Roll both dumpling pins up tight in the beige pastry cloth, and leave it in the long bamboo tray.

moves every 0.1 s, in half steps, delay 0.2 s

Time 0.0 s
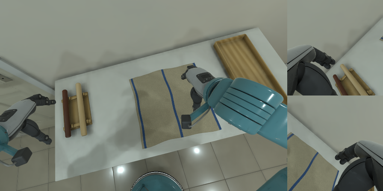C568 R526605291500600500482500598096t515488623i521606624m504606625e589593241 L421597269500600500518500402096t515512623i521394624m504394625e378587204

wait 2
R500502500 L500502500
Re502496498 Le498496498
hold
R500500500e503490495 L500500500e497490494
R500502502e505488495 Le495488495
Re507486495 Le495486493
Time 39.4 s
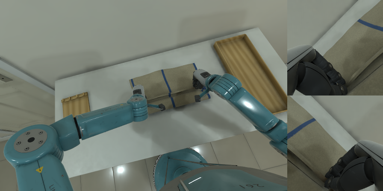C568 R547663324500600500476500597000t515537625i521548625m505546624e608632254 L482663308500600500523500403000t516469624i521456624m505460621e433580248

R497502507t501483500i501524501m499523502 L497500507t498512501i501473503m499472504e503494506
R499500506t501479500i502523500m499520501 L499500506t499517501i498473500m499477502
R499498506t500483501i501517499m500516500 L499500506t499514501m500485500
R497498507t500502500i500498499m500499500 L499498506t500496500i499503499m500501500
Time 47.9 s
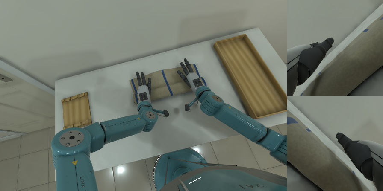C568 R541674327490590543479456587028t557604574i526640601m504654602e610635244 L485674314490590542521544412028t556396574i527356597m504349605e442597248

R500532502t499500500 L498532500
R488520545 L490520545
R483510572 L483510572t500500501
R481510583 L479510583t500500501e529494525
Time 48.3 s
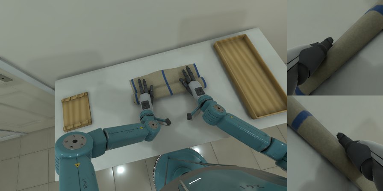C568 R540677331489590543479456587028t555605574i526640601m504654602e609636243 L484677317490590543521544413028t555396574i527356597m504349605e444600247

R481508585 L479508583t500500501e534494528
R481508583t501499501 L478508581e537500526
R481508583t501499501 L478510581t500501501e543504523
R483510584t500500501 L479510583e551508523
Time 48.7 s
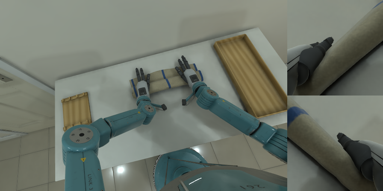C568 R536677346489590543479456587028t555604574i526641601m504654602e599631256 L481677333491590543521544413028t556396574i527356597m504349606e450599252

R485502572 L482502570e546506520
R495486540t500500501 L490486536m500497496e514494512
R502472500 L500472500e482482501
R512474453 L512472455e457480489
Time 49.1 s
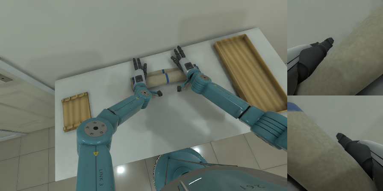C568 R533676360490590542479457588029t556603575i526641601m504654602e591624266 L477676346490591541521542412029t556397575i527356597m504349606e457598256

R519486423t499501499 L519486423t500499500e452490480
R521500415t501500499 L519500415e459500477
R518506430 L518508430
R509506462t500500499 L509506462
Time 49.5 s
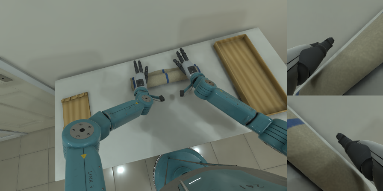C568 R537674344490590543479456587028t556604574i526641601m504654602e601631256 L481674331490590542521544412029t557397575i527356597m504349606e448596253

Rt499500500
L500502500
Lt500499500
Lt498499500
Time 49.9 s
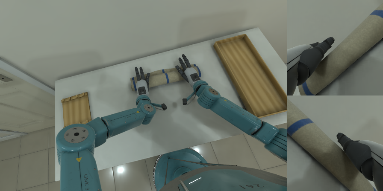C568 R538674342490590543479456587028t555604574i526641601m504654602e603633253 L482674328490590542521543412029t557397574i527356597m504349606e446596251

Lt499500500
R500514498 L502514498t501500500
R500530498 L502528498t501500500
R495526517 L495526519
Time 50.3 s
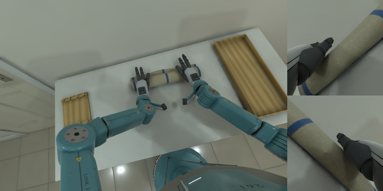C568 R538676341490590543479456587029t555604574i526641601m504654602e603633252 L482676328490590542521543412028t556396574i527356597m504349606e446597251

R490512545 L488512547t499500500
R485510562 L483510562t500501501e532500521
R486512568t502499502 L480510567t498501503e539500523
R486510566 L480510567e544506520
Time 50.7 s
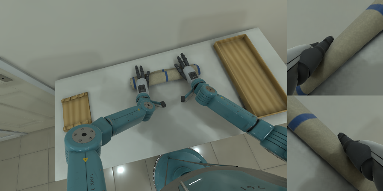C568 R536677349489590543479456587027t554605573i526641601m504654602e597630258 L480677336490590543521544413028t558396572i527356597m504349606e451599253

R485508564t501499502 L481508562t498501503e548510518
R492492544 L488492543t498501502
R499472518t500499501 L495474517
R500458498500500500500t501499501 L497460494
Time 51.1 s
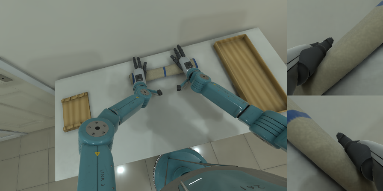C568 R533676362490590542479457588029t556604575i526641601m504654602e589623267 L477676348491590542521543412029t554397575i527356597m504349606e459599257

R494456479498498500500t500500499 L495456472t501500499
R479456463491498504500e524506498 L480462449498500500500e436462483
R461452452481496508500t499501499 L465464429t501499499e419456470
R448450447474494511500 L452466417496500499500
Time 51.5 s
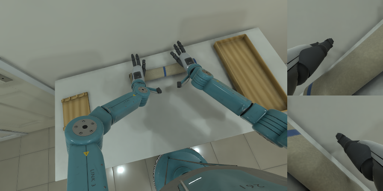C568 R530666356487592538479460589029t556604574i526641600m504654602e594624266 L474667340490590542521543412029t555397575i527356597m504349606e448592255

R439452444472494511500 L447470412494500499500
R437452446472494511500 L445470412494500499500
R440452448472494511500 L445470412494500499500t501500500e429462434
R449460456475496511500 L445470412494500499500e434460429
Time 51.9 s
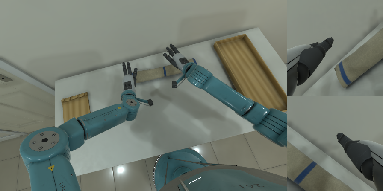C568 R518657345479596520478475594028t556604574i526641600m504654602e591624267 L465661324490592539521540411028t555396574i527356597m504349606e430584244

R461470466481498508500 L445472410t499500500e439464422
R478484480489498504500 L445474410495500497500t497499500
L445472412493500497500e451476397
L454474427t499499500e464486405
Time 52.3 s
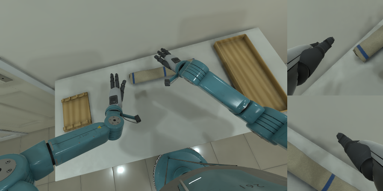C568 R509651337473596506476488596028t556604574i526641600m504654602e586622268 L452654302492593536522537409028t555396575i527356597m504349606e417577226

L468482445496500501500t501500500e477486429
L482492469
Lt501500500
Lt502501500
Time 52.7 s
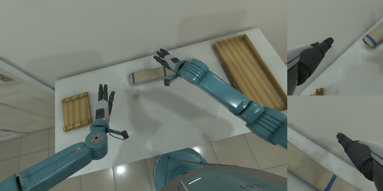C568 R509650337473596506476488596028t556604574i526641600m504654602e586622268 L446650292492594534522535409028t555396574i527356597m504349606e411574211

Lt499500500
hold
Rt507495502i500500501m500498501 Lt499500500
Rt522473517i498490510m500492508 Lt501500500
Rt518443535i496479517m500478516
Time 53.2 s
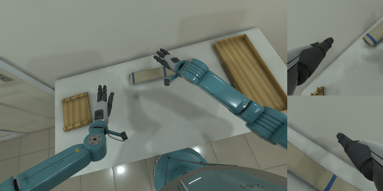C568 R509651337473596506476488596029t557603575i526641600m504653603e586622268 L446651292492594533522534409028t555396574i527356597m504349606e411574211

Rt488419545i496470520m500467518
Rt442411533i497479513m500465514
Rt448441515i498485507m500477507 Lt501500500
Rt463468501i499493503m500488503
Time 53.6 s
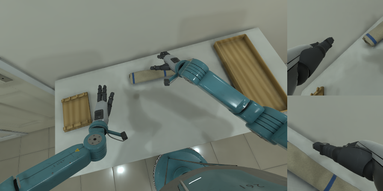C568 R509651337473596506476488596069t566536617i522616620m504624621e586622268 L446651292492594533522534409028t556396574i527356597m504349606e411574211

Rt487487497 Lt499500500
Rt493500500i500498501m500496500 Lt497499500
R498506513498500498500t497507501i500493501m500492500
R497514529496502499500t498509501i500490501m500488500 Lt499499500
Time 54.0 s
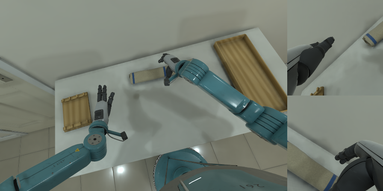C568 R509651337473596506476488596096t518490624i521605624m504607626e586622268 L446651292492594533522534409029t557397574i527356597m504349606e411574211

R497528539494502499500t499504500i500495500m500496500
R498542543492502499500t499502500i500496500m500496500e486468533
R500548533494502499500t500502500i500496500m500496500e491472528
R503548516e496486513 Lt500500501
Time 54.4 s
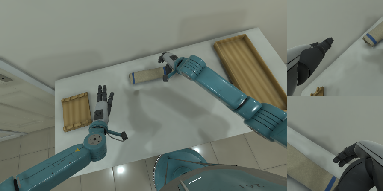C568 R509657344474597501477493597083t515498625i521595626m505597626e583617273 L446651292492594533522534409028t556396574i527356597m504349606e411574211

R500538502t500502500m500496500e501496504
R500524500t500502500e503498504 Lt501500500
R500512500t500498500m499500500e502498502 Lt500500499
Rt500504500i500496500m500498499e502500502
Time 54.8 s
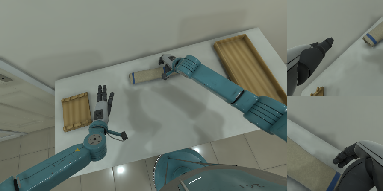C568 R509664346475597500478494597077t515500625i521592626m505592626e582614275 L446651292492594533522534409028t555396575i527356597m504349606e411574211

Rt500501500i500499500m500499500 Lt499500500
Rt500503500i500498500m500498500 Lt498499500
R500500500t500497499i501500500 Lt500500501
Rt500503499i500494500m500493500 Lt499500500
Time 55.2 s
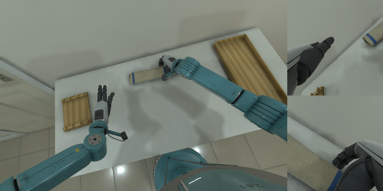C568 R509665346475597500478494597073t515503625i521590626m504591625e583614275 L446651292492594533522534409028t556396574i527356597m504349606e411574211

Rt500509500i500489500m500488500 Lt501500500
Rt500512500i500489500m500488500 Lt500500499
Rt500511500i500489500m500488500 Lt501500500
Rt500510500i500495500m500495500
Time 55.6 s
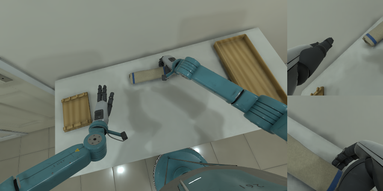C568 R509665346475597500478494597056t515509625i521580626m504580625e583614275 L446651292492594533522534409028t556396574i527356597m504349606e411574211

Rt500499500i500494500m500499500
Rt500503500i500496499m500497499 Lt499500500
Rt500512499i500491498m500494498 Lt500501500
Rt501520498i499487498m500492498 Lt499500500
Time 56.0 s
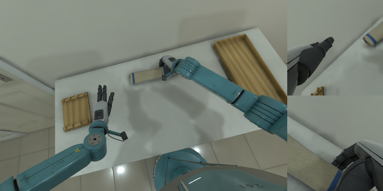C568 R509665346475597501478494597055t515508625i521577626m504578626e583614275 L446651292492594533522534409028t556396574i527356597m504349606e411574211

Rt501522497i499487497
Rm500492498
R502492498t501522497i500486497
R501480496m500491498
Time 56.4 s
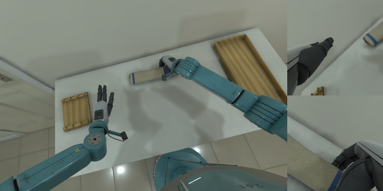C568 R509665346475597500478494597053t515509624i521577625m504577625e583614275 L446651292492594533522534409028t555396574i527356597m504349606e411574211

R501466494
R500456490
R502450487
R504450489
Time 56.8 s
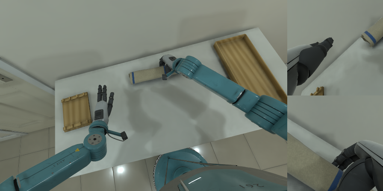C568 R509660345475597501478494597052t515509624i521577625m504577625e585615275 L446651292492594533522534409028t555396574i527356597m504349606e411574211

R502458491
R501468494
R501482496
hold
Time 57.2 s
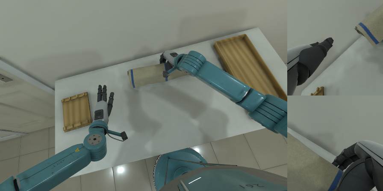C568 R510650343475597501478494597052t515509624i521577625m504577625e587615276 L446651292492594533522534409028t555396574i527356597m504349605e411574211

R500498500
hold
hold
hold
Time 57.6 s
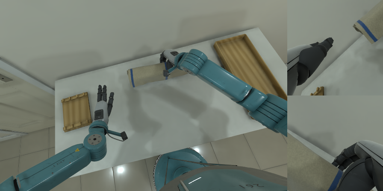C568 R510650342475597500478494597052t515509624i521577625m504577625e587615276 L446651292492594533522534409028t555396574i527356597m504349605e411574211

hold
hold
hold
hold
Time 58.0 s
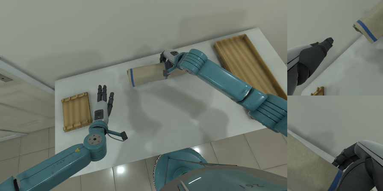C568 R510650342475597500478494597052t515509624i521577625m504577625e587615276 L446651292492594533522534409028t555396574i527356597m504349605e411574211

hold
hold
hold
hold
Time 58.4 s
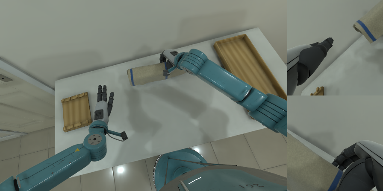C568 R510650342475597500478494597052t515509624i521577625m504577625e587615276 L446651292492594533522534409028t555396574i527356597m504349605e411574211

hold
hold
hold
hold
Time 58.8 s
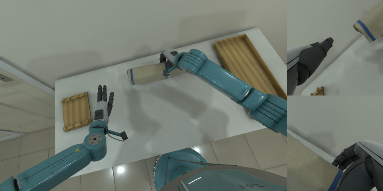C568 R510650342475597500478494597052t515509624i521577625m504577625e587615276 L446651292492594533522534409028t555396574i527356597m504349605e411574211

hold
hold
R520498498500508500500
R544498498500518500500
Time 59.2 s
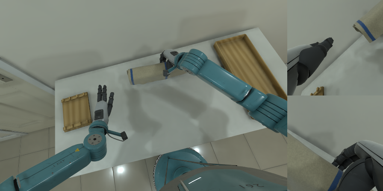C568 R510649342475597501479494597052t515509624i521577625m504577625e587615276 L445651292492594533522534409028t555396574i527356597m504349605e411574211

R571498499500528500500
R587498498500534500500
R593498499500536500500e552522482
R595498499500538500500e550516483
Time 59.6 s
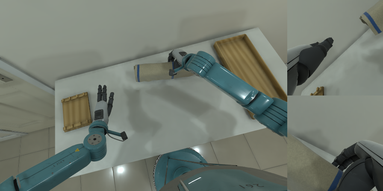C568 R524649342475597505497494600052t515509624i521577625m504577625e595620273 L446651292492594533522534409028t555396574i527356597m504349605e411574211

R595498499500538500500i500485497e545516482
R595498499500538498500e541514480
R595498499498538498500
R595498499500538500500
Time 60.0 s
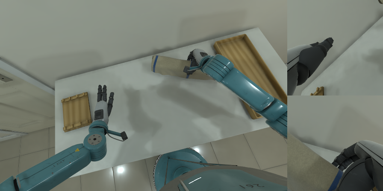C568 R547649342478597513528493596052t515509624i521577625m504576625e605623268 L446651292492594533522534409028t555396574i527356597m504349605e411574211

R595498499500538500500
R595498499500538498500
R595498499500538498500e532502488
R593498499500538500500e532500488
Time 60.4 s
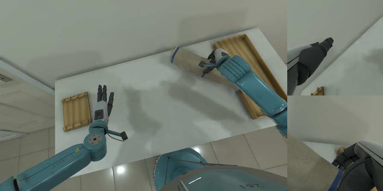C568 R565649342482597518551494586052t515509624i521577625m504576625e613626264 L446651292492594533522534409028t555396574i527356597m504349605e411574211

R593498499500538500500e528500489
R593498499500538498500e526500489
R593498499498538498500e525498491
R595498499500538500500e523498494
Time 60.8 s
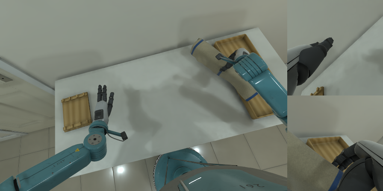C568 R586649342487597523573494568052t515509624i521577625m504576625e620626261 L446651292492594533522534409028t555396574i527356597m504349605e411574211

R595498499500538500500e523496494
R595498499500538498500e522494496
R593498499500538498500e518494499
R587502500500536500500e516494499
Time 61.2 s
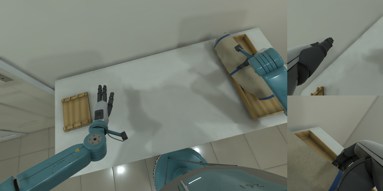C568 R607648342494597525589494545052t514509624i521577625m504575625e625625259 L446650292492594533522535409028t555396574i527356597m504349605e411574211

R563514499500528500500
R534530498500518498500
R503542495
R480546493
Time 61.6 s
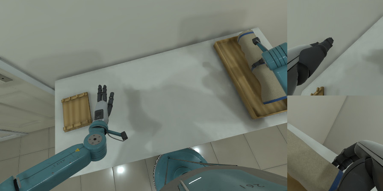C568 R621653342500597526597494524052t514509624i522577625m504575625e627625259 L446651292492594533522534409028t555396574i527356597m504349605e411574211

R472540493
R470528493
R470518493
R468512492
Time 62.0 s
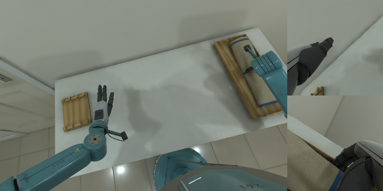C568 R616661341500597526597493524052t514509624i522577625m504575625e623627257 L446651292492594533522534409028t555396574i527356597m504349605e411574211

R468508492
R472506493
R481506495
R489504498
